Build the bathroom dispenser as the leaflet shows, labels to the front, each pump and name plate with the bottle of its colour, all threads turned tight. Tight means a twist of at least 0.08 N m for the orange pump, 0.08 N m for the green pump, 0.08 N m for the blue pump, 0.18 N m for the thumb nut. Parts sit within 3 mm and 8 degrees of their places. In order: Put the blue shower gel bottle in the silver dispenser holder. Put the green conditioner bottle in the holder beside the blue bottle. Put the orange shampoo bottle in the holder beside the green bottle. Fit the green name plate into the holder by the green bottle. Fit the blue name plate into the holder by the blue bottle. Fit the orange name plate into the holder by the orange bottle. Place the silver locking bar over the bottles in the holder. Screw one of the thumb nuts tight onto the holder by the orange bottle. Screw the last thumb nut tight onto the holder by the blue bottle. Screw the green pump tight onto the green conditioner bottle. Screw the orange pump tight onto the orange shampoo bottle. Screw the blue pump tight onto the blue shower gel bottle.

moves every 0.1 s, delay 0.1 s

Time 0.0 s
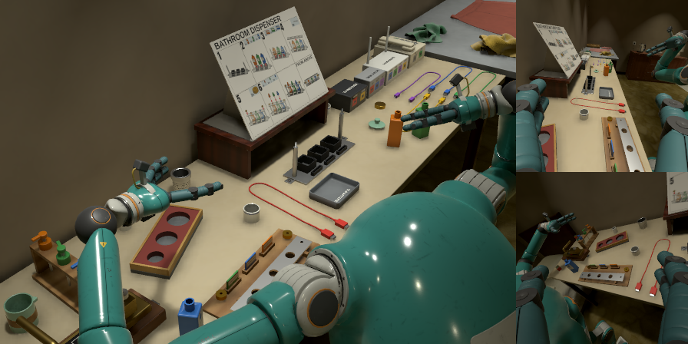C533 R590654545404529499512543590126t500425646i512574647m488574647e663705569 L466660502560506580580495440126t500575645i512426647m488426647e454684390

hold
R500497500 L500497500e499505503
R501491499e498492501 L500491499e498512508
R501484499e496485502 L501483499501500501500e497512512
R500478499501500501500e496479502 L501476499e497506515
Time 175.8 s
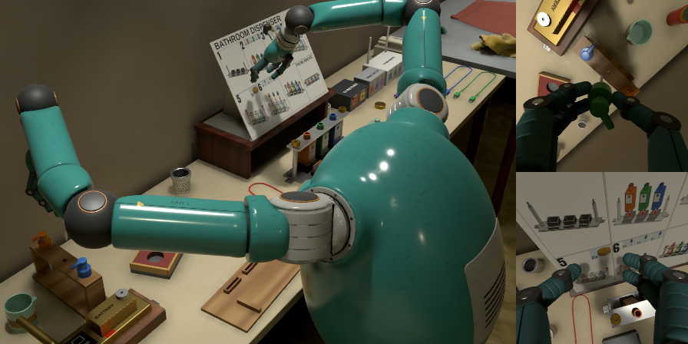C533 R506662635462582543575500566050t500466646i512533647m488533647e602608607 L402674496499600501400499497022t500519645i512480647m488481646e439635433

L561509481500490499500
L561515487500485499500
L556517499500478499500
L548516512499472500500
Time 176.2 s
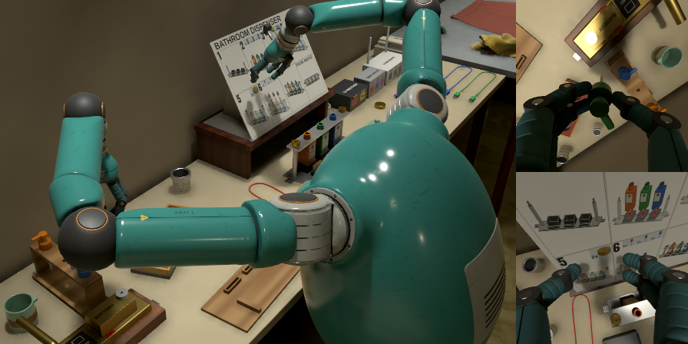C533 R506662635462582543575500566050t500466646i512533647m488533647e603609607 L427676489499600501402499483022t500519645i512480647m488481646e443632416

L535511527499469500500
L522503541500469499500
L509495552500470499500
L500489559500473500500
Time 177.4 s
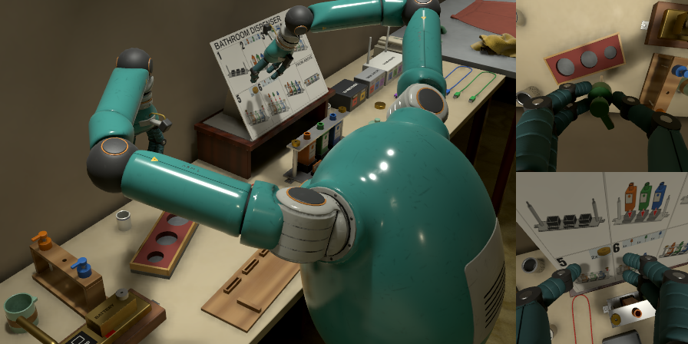C533 R506663635463582543575500566050t500466646i512533647m488533647e602608607 L439672533499600498444498417022t500519645i512480647m488481646e442628461

hold
L499501500500499500500 B500498497
B500493492
L501500500 B500488487
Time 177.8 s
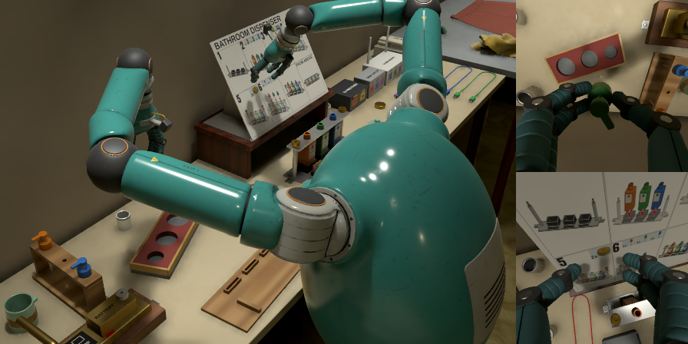C533 R506662635463582543575500566050t500466646i512533647m488533647e603608607 L439672534499600499444498417022t500519645i512480647m488481646e442628461

B500484482
B500480476
B500476471
B500473467
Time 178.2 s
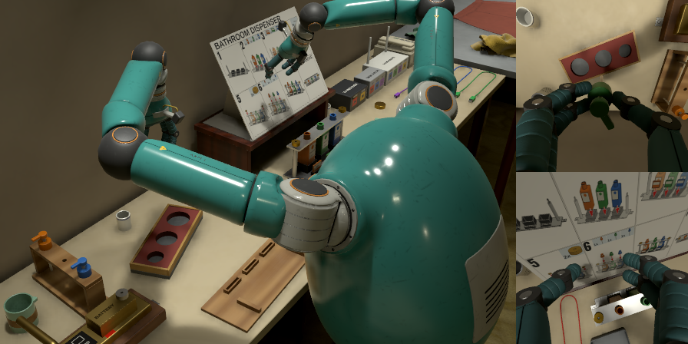C533 R519662644465582545579500561050t500466646i512533647m488533647e614608610 L446672546499600499440498420022t500519645i512480647m488481646e446628473

B500470464
B499467461
B499465459
B499463457
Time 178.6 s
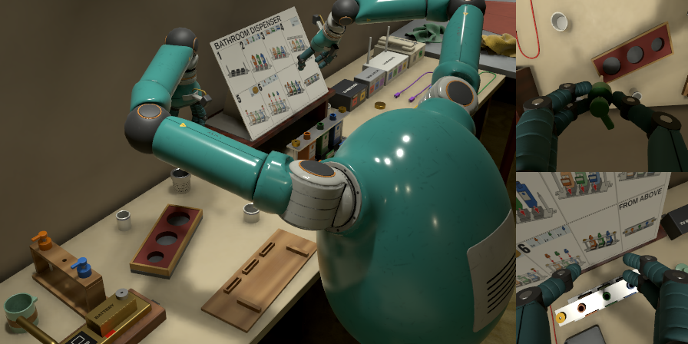C533 R545662658470582549585500553050t500466646i512533647m488533647e636608615 L461672569499600499431498427022t500519645i512480647m488481646e454628496

B500463456
B500463456
B499463457
B499464458
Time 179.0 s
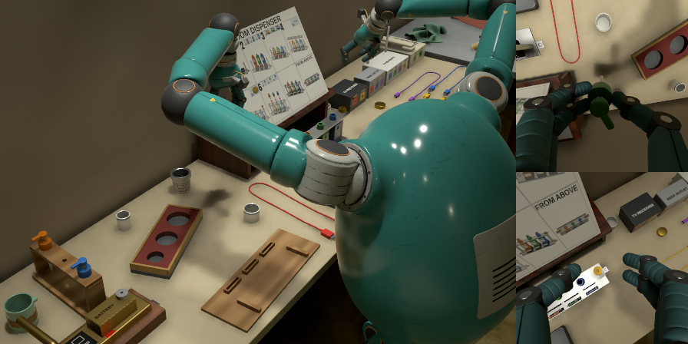C533 R579663672477582552591500541050t500466646i512533647m488533647e663608617 L484672594499600499422498437022t500519645i512480647m488481646e467628524

B499466459
B500468462
B500471465
B500474469
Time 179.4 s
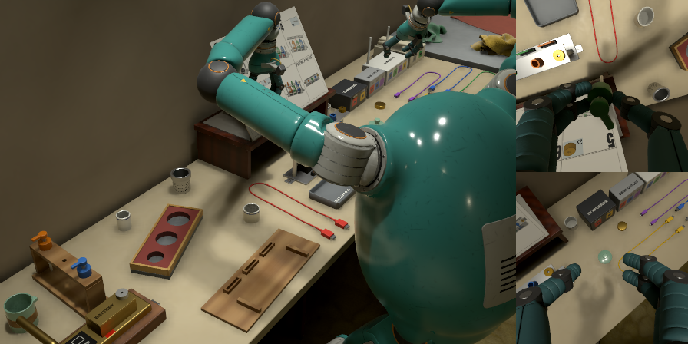C533 R612662681483582555596500529050t500466646i512533647m488533647e689608615 L509672615498600499415498447022t500519645i512480647m488481646e483628547

B500477473
B500481478
B500486483
B500491488
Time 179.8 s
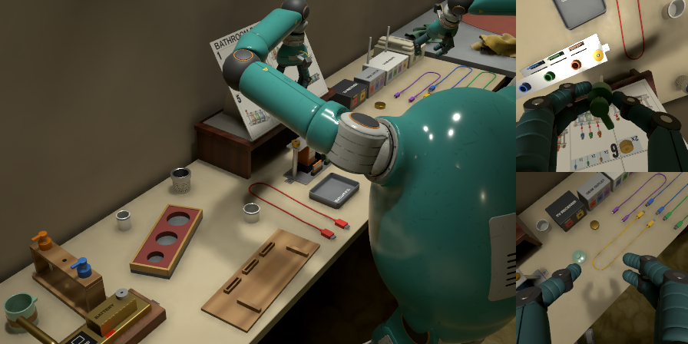C533 R635663684488582556598500521050t500466646i512533647m488533647e706608613 L527672628498600499411498455022t500519645i512480647m488481646e495628562

B500495494
hold
hold
hold
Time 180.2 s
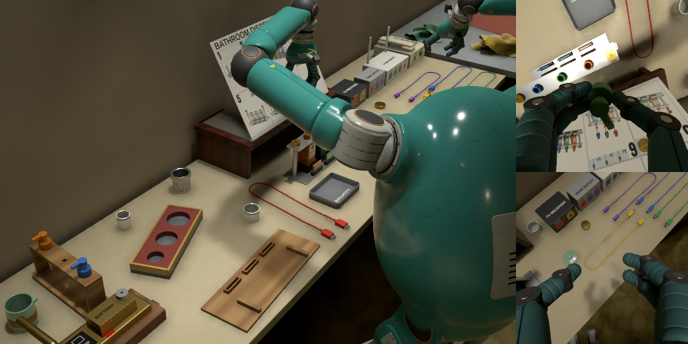C533 R641662685489582556598500519050t500466646i512533647m488533647e711608612 L532672631498600499410498457022t500519645i512480647m488481646e498628566

hold
hold
L507501507t500492498i500509497m500508497
L515502515
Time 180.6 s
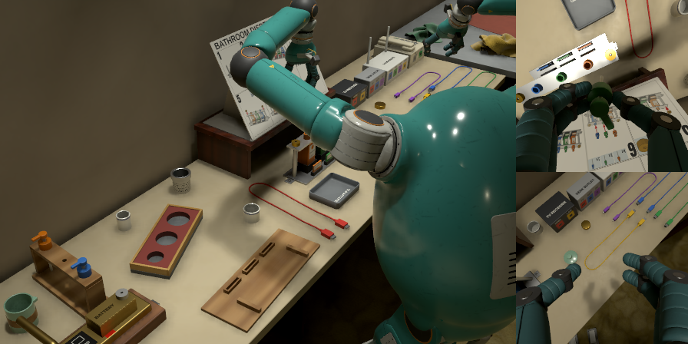C533 R641662685489582556598500519050t500466646i512533647m488533647e710608612 L531672631498600499410498457022t500519645i512480647m488481646e498628566

L525503524500501499500
L531505530499501498500
L530508529499501498500t500490496i500507497
L523511522500502498500
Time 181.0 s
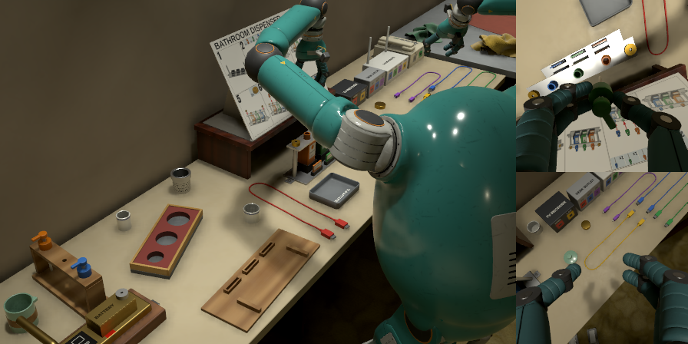C533 R641662685489582556598500519050t500466646i512533647m488533647e710608612 L541674640500600498410499457022t500520646i512481646m488482646e509629575

L513514512
L504515505
L500511501500500499500
hold
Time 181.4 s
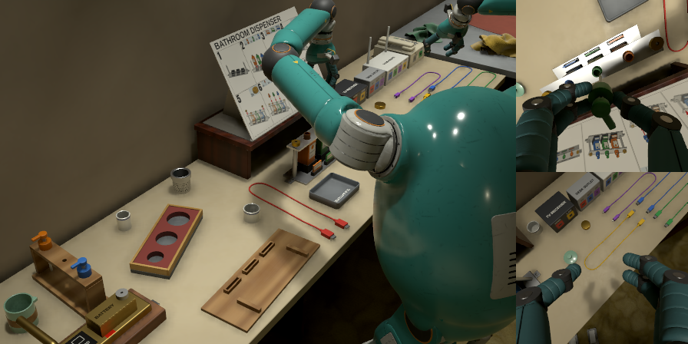C533 R641662685489582556598500519050t500466646i512533647m488533647e710608612 L548679647502600498409501459022t500520645i512481646m488482646e516632580

hold
hold
L506503501500499501500
L510508503500497502500
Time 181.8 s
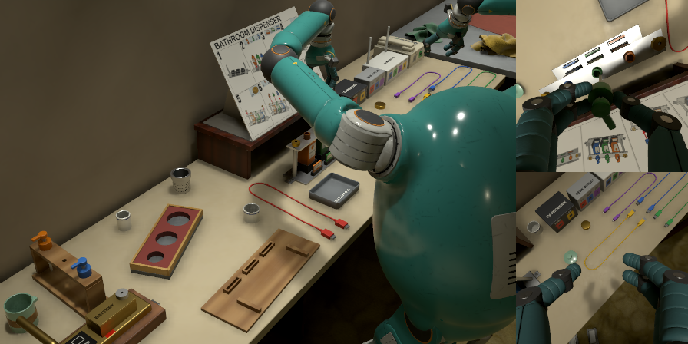C533 R641662685489582556598500519050t500466646i512533647m488533647e710608612 L548680647503600498409502459022t500520645i512481646m488482646e516633580

L508511503
L503513501
L500520500
L499527500
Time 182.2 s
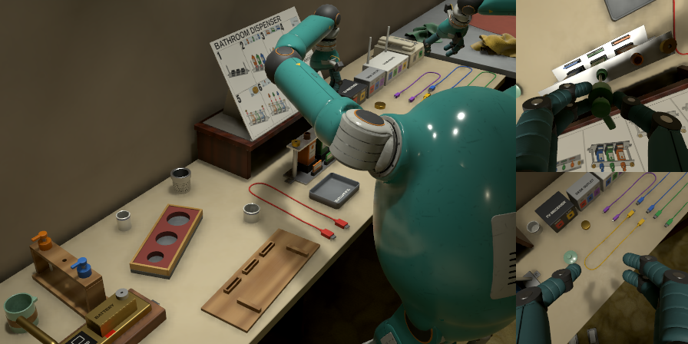C533 R641662685489582556598500519050t500466646i512533647m488533647e710608612 L551685647501600498410500456022t500520645i512481646m488482646e518634581

L500532500
L500530500
L500523500
L500514500
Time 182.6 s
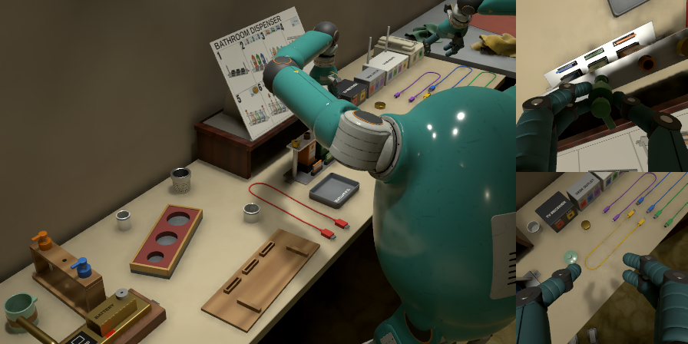C533 R641662685489582556598500519050t500466646i512533647m488533647e710608612 L550696647501600498410500456022t500520645i512481646m488482646e517641581

L500507499
L500502500
hold
hold
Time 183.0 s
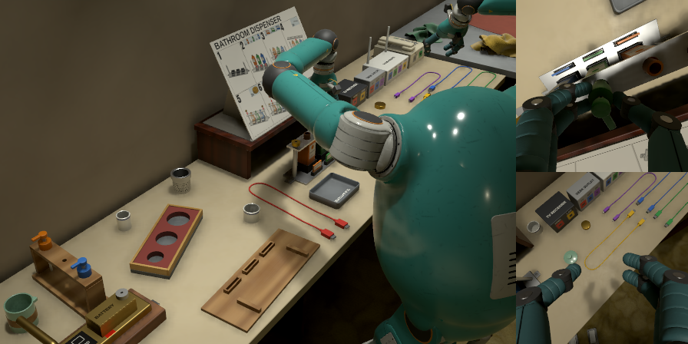C533 R641662685489582556598500519050t500466646i512533647m488533647e710608612 L550701647501600498410500456022t500520645i512481646m488482646e517643581

L500501500
L500502501500499501500
L500503501
L500504500
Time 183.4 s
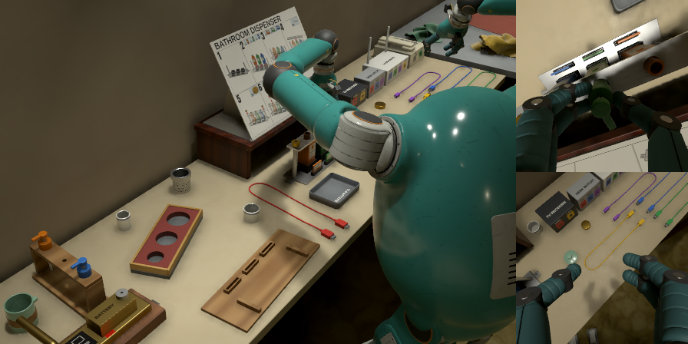C533 R641662685489582556598500519050t500466646i512533647m488533647e710608612 L550702648500600498410499456022t500520645i512481646m488482646e517643582

L500505500
L500505500
hold
hold
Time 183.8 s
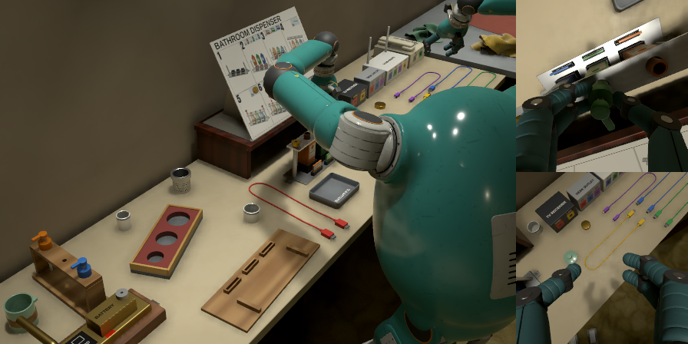C533 R641662685489582556598500519050t500466646i512533647m488533647e710608612 L550704648500600498410499456022t500520645i512481646m488482646e517644582

hold
hold
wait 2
L500502500t500486495i500510497m500510496
L500504500t500485495i500511497m500511496
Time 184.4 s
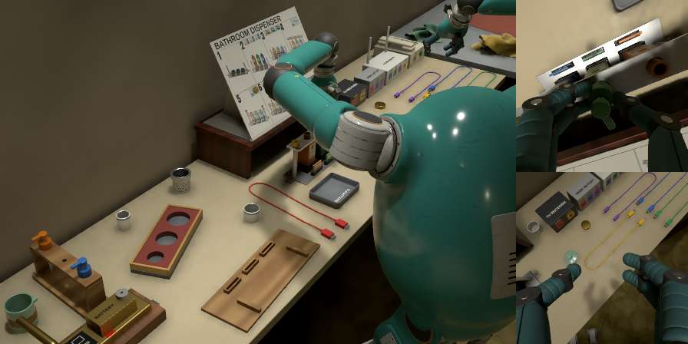C533 R641662685489582556598500519050t500466646i512533647m488533647e710608612 L551704648500600498410499456022t500520645i512481646m488482646e517644582

L500504500
L500503500500504500500
L500502500500524500500
L500502501500544500500
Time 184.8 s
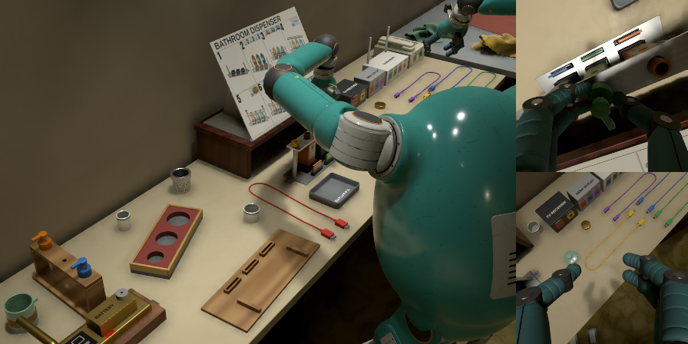C533 R641662685489582556598500519050t500466646i512533647m488533647e710608612 L550705648500600498408499462021t500519645i512480646m488482645e517645582

L501502501500554500500
L501501501500557500500
L502501500500557500500
L502501500500557500500
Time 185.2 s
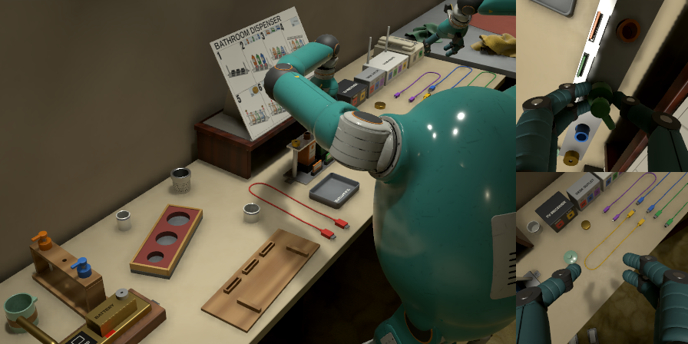C533 R641663685489582556598500519050t500466646i512533647m488533647e710608612 L551705648499600499408499539021t500519645i512480646m488482645e518645582

L501501500500557500500
L501502500500557501500
L501502500500557501500
L501501499500556500500
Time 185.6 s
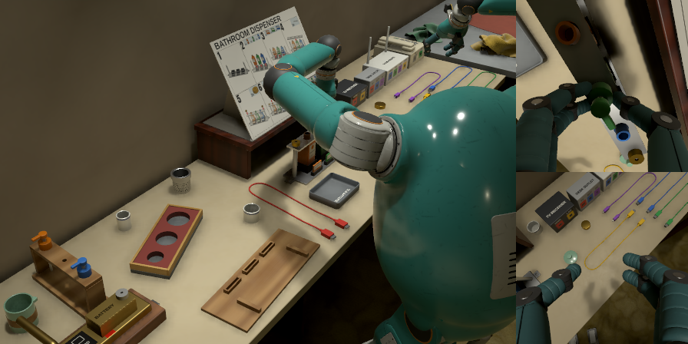C533 R641662685489582556598500519050t500466646i512533647m488533647e710608612 L551705648498600500469499595021t500519645i512480646m488482645e517645582

L501501499500556500500
L501501499500556500500
L501501499500557500500
L500501499500557500500
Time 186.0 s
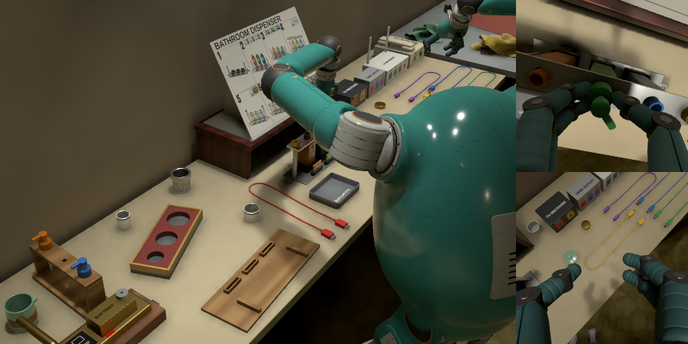C533 R641662685489582556598500519050t500466646i512533647m488533647e710608612 L551705648499600502550499587021t500519645i512480646m488482645e516645581

L500501499500556500500
L500501499500556500500
L499501499500556500500
L499501499500556500500
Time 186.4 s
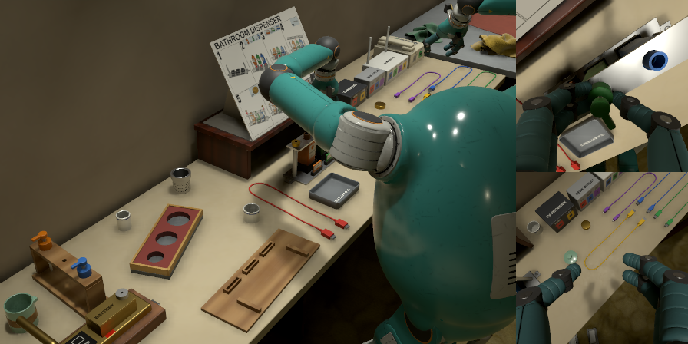C533 R641662685489582556598500519050t500466646i512533647m488533647e710608612 L551706647501600503598499520021t500519645i512480646m488482645e515645580

L499501499500556500500
L499501500499556500500
L499501500499557500500
L499501500500557500500
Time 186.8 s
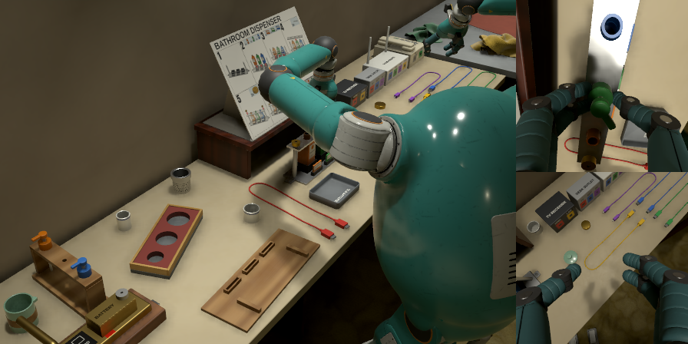C533 R641662685489582556598500519050t500466646i512533647m488533647e710608612 L551706647502600501580498440021t500519645i512480646m488482645e514645580

L499501500501556500500
L499501501500556500500
L499501501500557500500
L500501501500553500500t500489496i500509497m500508497
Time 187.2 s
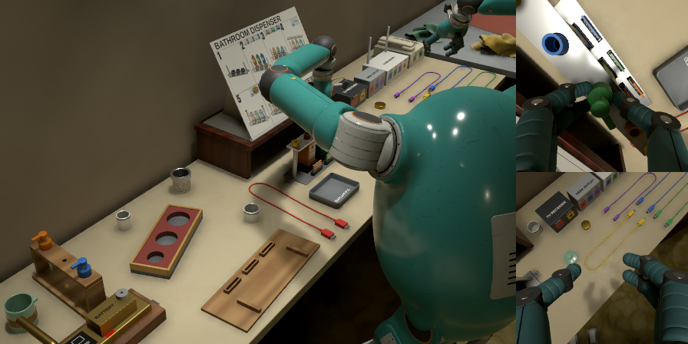C533 R641662685489582556598500519050t500466646i512533647m488533647e710608612 L551706647503600499508499400021t500519645i512480646m488482645e515645580

L500501501500533501500t500496499i500503499m500503499
Lt500501500i500499500m500499500
L500501500500502500500t500502500i500498500m500498500
Lt500503500i500497500m500497500
